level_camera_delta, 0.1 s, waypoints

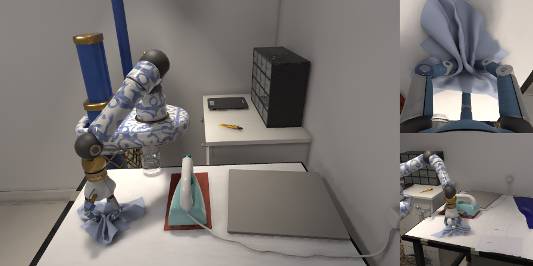R -315 604 649, 1 100 0, -89 1 46, 34, tips 0 -27 145, 21 12 145, -21 12 145. Camera 618, -2 45 90, 100 4 0

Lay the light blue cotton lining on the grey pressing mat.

R499503500500500500518t500493502i509505502m491505502
